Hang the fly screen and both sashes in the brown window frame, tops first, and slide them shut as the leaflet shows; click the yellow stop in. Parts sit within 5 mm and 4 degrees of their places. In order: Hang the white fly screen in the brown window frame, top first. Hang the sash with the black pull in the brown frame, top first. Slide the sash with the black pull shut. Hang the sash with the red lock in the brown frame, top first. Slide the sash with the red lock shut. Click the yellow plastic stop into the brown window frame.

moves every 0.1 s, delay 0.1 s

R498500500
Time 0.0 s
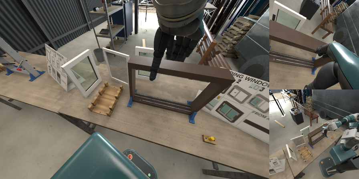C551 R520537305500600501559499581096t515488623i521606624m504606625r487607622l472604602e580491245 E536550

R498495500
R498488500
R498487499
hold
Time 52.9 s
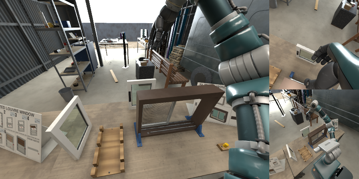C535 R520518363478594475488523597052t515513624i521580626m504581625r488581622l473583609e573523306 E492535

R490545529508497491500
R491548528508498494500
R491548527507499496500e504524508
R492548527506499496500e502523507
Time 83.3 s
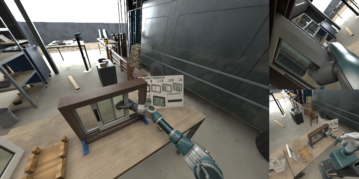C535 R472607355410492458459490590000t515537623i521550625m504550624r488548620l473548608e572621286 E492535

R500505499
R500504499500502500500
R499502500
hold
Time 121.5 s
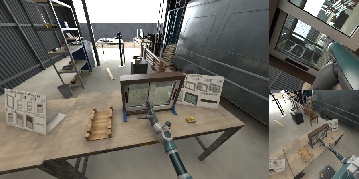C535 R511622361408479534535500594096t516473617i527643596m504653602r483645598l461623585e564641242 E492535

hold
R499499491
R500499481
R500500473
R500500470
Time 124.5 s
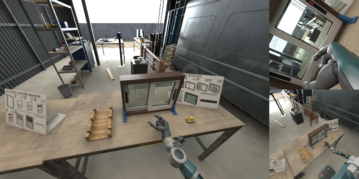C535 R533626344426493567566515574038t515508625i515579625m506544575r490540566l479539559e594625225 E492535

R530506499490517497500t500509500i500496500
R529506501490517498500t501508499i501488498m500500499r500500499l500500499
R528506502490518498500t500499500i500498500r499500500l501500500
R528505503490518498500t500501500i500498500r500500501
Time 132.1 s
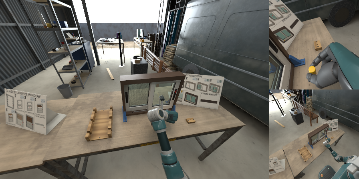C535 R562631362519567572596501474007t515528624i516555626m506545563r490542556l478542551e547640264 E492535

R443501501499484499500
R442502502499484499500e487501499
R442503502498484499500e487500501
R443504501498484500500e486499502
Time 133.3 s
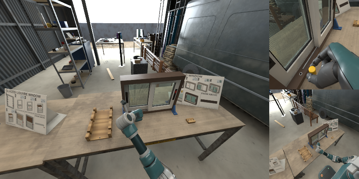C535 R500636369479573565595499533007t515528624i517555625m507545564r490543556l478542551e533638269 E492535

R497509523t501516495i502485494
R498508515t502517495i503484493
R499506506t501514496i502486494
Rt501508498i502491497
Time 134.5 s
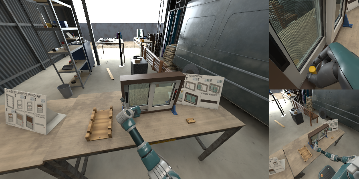C535 R497642379477573565594499534006t515528624i516555626m507545564r490543556l478542551e530635275 E492535

R499505499
R499503499
Rt500508498i501491497
Rt500510497i502490496m500500499
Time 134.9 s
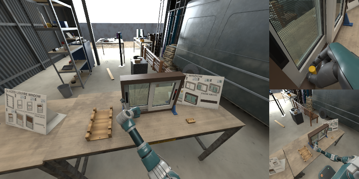C535 R496644379477572565594499534006t516528624i516555626m507545564r490543556l478542551e530635275 E492535

Rt500512497i502488496
Rt500514497i502486495
R499499499t501516496i503485494
R499497499t501517495i503483493
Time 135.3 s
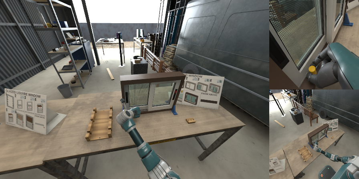C535 R496644379477572565594499534006t516529624i516555626m507545563r490543556l478542551e530635275 E492535

R499496499e503499504
R499496499t501512497i501489496e506498506
R499499498t500507498i501493497e508498506
R499501498e507498505
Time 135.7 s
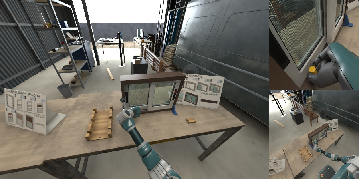C535 R496642379477573565594499534006t515529624i516554626m507545563r490543556l478542551e531634276 E492535

R499503499e506499504
R499505500t501508498i501493498m500500501e503499502
R499505499
Rt500509498i501492498
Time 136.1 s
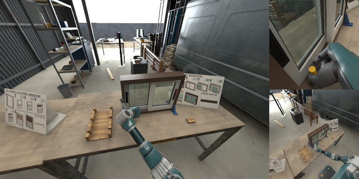C535 R496644379477572565594499534006t516529624i516555625m507545563r490543556l478542551e534634277 E492535

Rt500510497i502490496
Rt500511497i502488495m500500499
Rt500513497i502486495
R500502499t500516496i502485494
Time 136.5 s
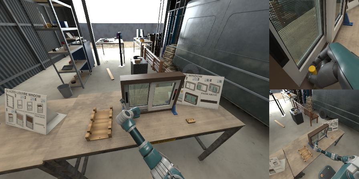C535 R496644379477572565594499534006t516529624i516554625m507545563r490543556l478542551e534634277 E492535

R500498499t500517495i503484493
R500495499i503484493
R500495499
R501496499t501511497i502489496
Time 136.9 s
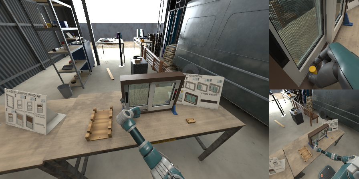C535 R496643379477573565594499534005t515529624i516554625m507545563r490543556l478542551e534634277 E492535

R501500499t501507499i501493498
R501503499
R500505499
R500505499m500500501
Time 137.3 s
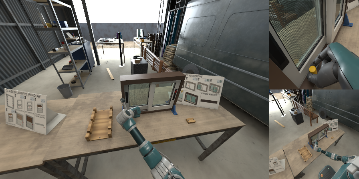C535 R497643379477573565594499534006t515529624i516555626m507545563r490543556l478542551e534634277 E492535

R499504499
Rt500509497i502491496
Rt500511497i502489496
Rt499512496i502488495m500500499
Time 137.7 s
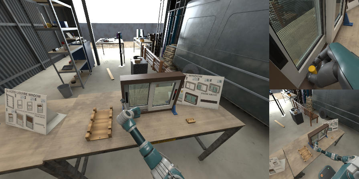C535 R497644379477572565594499534006t516529624i516555626m507545564r490543556l478542551e534634277 E492535

Rt500514496i502486495
R499500499t500516495i503484493
R499496499
R499494498
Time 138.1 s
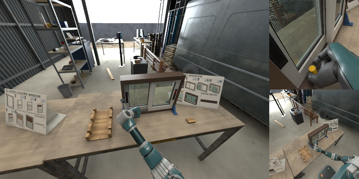C535 R497644379477573565594499534005t516530624i518554625m507545563r490543556l478542551e534634277 E492535

Rt501513496i499487495
R499498497t503507498i498492497
R499502498t504506499i499494498
R499504498
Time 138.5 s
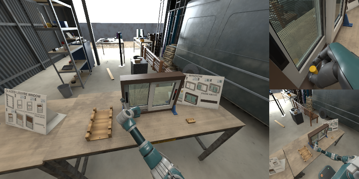C535 R497642379477573565594499534005t514530624i516555625m507545563r490543556l478542551e534634277 E492535

R499505499i501493498m500500501
R499504499t501507499
hold
Rt500508498i501491497
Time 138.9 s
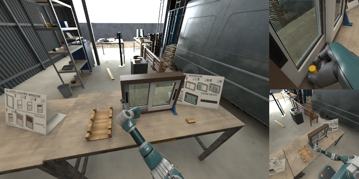C535 R497644379477572565594499534005t516529624i516555626m507545563r490543556l478542551e534634276 E492535

Rt500510497i502489496m500500499
Rt500512496i502488495
Rt500514496i502485494
R499498498t500516495i502484493
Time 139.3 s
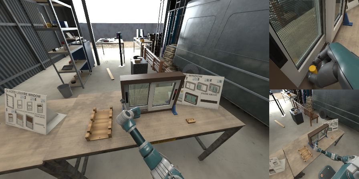C535 R497644379477572565594499534004t516530624i517554625m507545563r490543556l478542551e534634276 E492535

R499494499i503485494
R499494501
R499496502t501510497i502490496
R499500501t501505499i500494498
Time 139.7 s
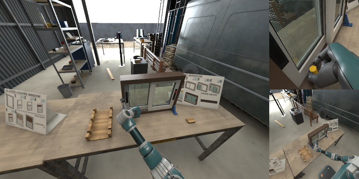C535 R497643379477573565594499534004t515530624i517554625m507545563r490543556l478542551e533634277 E492535

R499502500
R499504500m500500501
R499505499
R499503499t501508498i501493498
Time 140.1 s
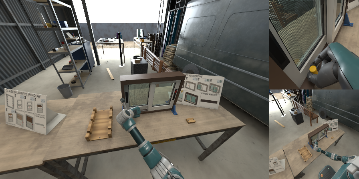C535 R497643380477573565594499534005t515529624i516554625m507545563r490543556l478542551e533634277 E492535

hold
Rt501509498i502491497
Rt501511497i502489496
Rt501512497i502487495m500500499
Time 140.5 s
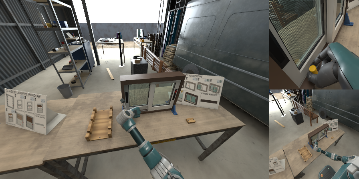C535 R496644380477572565594499534004t516530624i517554626m507545564r490543556l478542551e533634277 E492535

R499499499t501515496i502485494
R499495499t501516495i503484493
R499493498
R499494496t501511497i502489496
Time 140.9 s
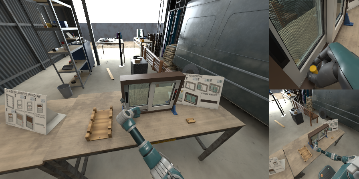C535 R496644380477573565594499534003t516531624i517554625m507545563r490543556l478542551e533634277 E492535

R498499496t500504499i499496499
R498502497t501505499i499495498
R499504499t500497502i498505502m499498512r500498510l501497509
R500505499t500500502i499503502
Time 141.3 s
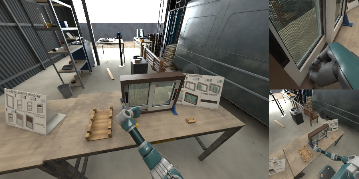C535 R496643379477573565594499534000t515536623i518547623m507545563r490542556l478542551e533634276 E492535

R500505499t500502502
Rt500504500m500501503l500500502
Rt500506500
Rt500506500
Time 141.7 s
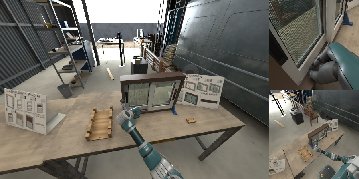C535 R496645379477573565594499534000t515537625i517551625m506543574r490541566l479539560e533634276 E492535

hold
Rt501505498i501495498m500500499
Rm500500497r500500498l500501498
Rt501504498r500500497
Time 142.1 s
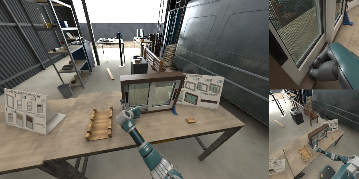C535 R496645379477573565594499534000t515540625i517552626m506544574r490541566l479539560e533634276 E492535

R499499499r500500498
R500496497t500498500i499503501l501500500
R500493495t500487500i499515501m500500502r500500502
R501491492t500480500i498522500l500500501
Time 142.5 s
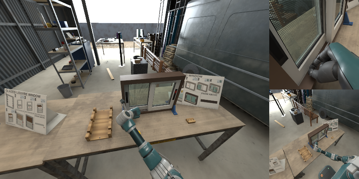C535 R496644378477573565594499534000t515539624i516553626m506544572r490541564l479540558e533635276 E492535

R501492490i499520499m500500502r500500502l500500501
R502492487m500500501
R503493486l500499501
R503493487
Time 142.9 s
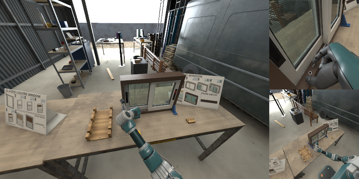C535 R497641375477573565594499534022t515521624i515573625m506544574r490541566l479540559e534635274 E492535

R503495489
hold
R500499497
hold
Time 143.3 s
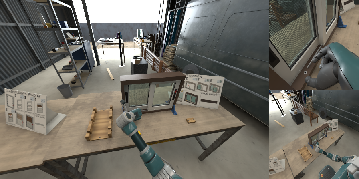C535 R498639371477573565594499534024t515519624i515574625m506544574r490540566l478539560e535637272 E492535

hold
R499498499
R499495499e501495502
R499488499e501488501
R500480499e501480501
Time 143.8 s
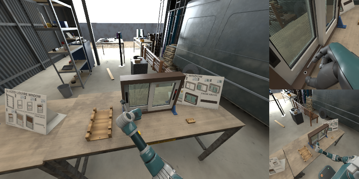C535 R498639371477573565594499534024t515519624i515574625m506544574r490540566l478539560e535637272 E492535

R499474499e500476501
R499471499e499475502
R499472499e499476502
R499475499e499477501
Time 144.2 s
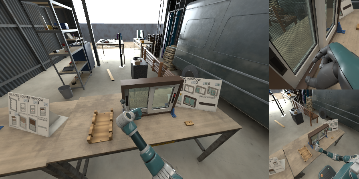C535 R498637371477573565594499534024t515519624i515574625m506544574r490540566l478539560e535636272 E492535

R500478499e500477500
R499477499e500477500
R500477499e500477501
R499477499e500477501
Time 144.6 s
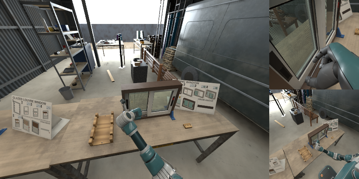C535 R498637371477573565594499534024t515519624i515574625m506544574r490540566l478539560e535637272 E492535

R499477499e500477501
R499479499e500478500
R499485499e501480498
hold
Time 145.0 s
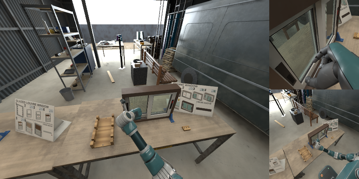C535 R498638371477573565594499534024t515519624i515574625m506544574r490540566l478539560e535636272 E492535

hold
hold
hold
hold
R504511491495500498500
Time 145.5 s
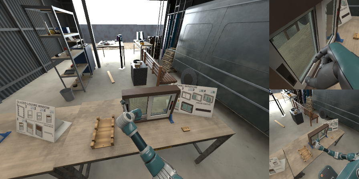C535 R498639371477573565594499534024t515519624i515574625m506544574r490540566l478539560e535637272 E492535

R508525483489500496500
R511535476485501495500
R511537473483501494500
R511538471483501494500
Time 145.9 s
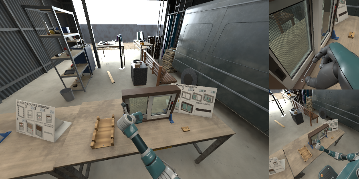C535 R502650364482583553594499534024t515519624i515574625m506544574r490540566l478539560e536639267 E492535

R510536471482500494500e504504490
R509533471482500494500e503503493
R508529472482501494500e501502495
R506526473482501494500
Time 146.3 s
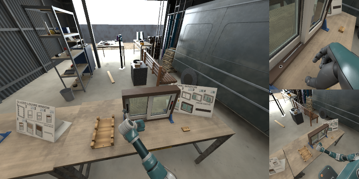C535 R506663354488593535594500533024t515519624i515574625m506544574r490540566l478539560e537640264 E492535

R505522475483501494500e491501495
R503517477483500494500e488500498
R502513479483501494500
R500508484484501495500
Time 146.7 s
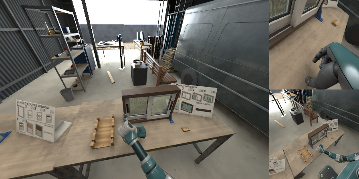C535 R509673343496599511595500533024t515519624i515574625m506544574r490540566l478539560e535640262 E492535

R500504488486501495500
R499501493491500497500
R499500496
hold
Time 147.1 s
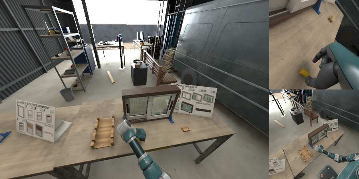C535 R509675337503600492595500532024t515519624i515574625m506544574r490540566l478539560e532639265 E492535

hold
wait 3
R500500500
hold
hold
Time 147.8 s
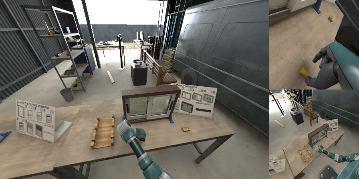C535 R509675337503600492595500532024t515519624i515574625m506544574r490540566l478539560e532639265 E492535

R500499499
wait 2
R499507499500502500500e501499503
R499515498500504500500e501499503
R500519498500504500500e502499504
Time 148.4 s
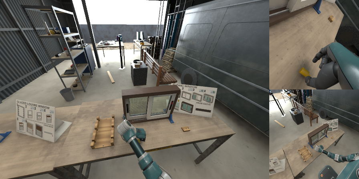C535 R509677337502600492595500530024t515519624i515574625m506544574r490540566l478539560e532639265 E492535

R500517499500503500500e501499503
R500513499500502500500e500499502
R499509499
R499505498
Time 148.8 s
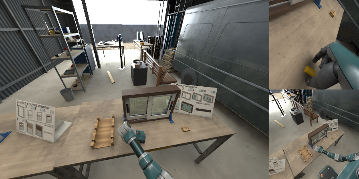C535 R510683337502600492596500527024t515519624i515574625m506544574r490540566l478539560e532639266 E492535

R499502499
hold
hold
R498500498t500506500i500496500
R497499498
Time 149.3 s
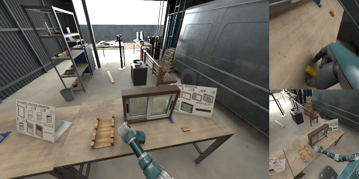C535 R509684337502600492596500526024t515519624i515575625m506544574r490540566l478539560e532639266 E492535

Rt500506500
Rt500505500i500496500
Rt500504500i500496500
Rt500504500i500496500
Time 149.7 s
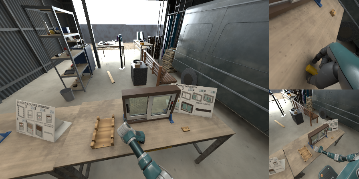C535 R509684336502600492596500526015t515527624i515571625m506544574r490540566l478539560e532639266 E492535

Rt500504500i500496500
Rt500504500i500496500
Rt500504500i500496500
Rt500504500i500495500
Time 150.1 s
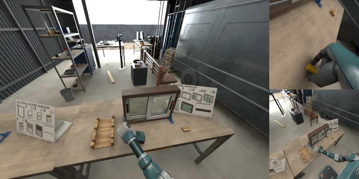C535 R509684336502600492596500526009t515531624i515567625m506544574r490540566l478539560e532639266 E492535

Rt500504500i500495500
Rt500504500i500495500
R499498499t500503499i500496499
R499496499t500508497i501492497m500500498r500500498l501501498
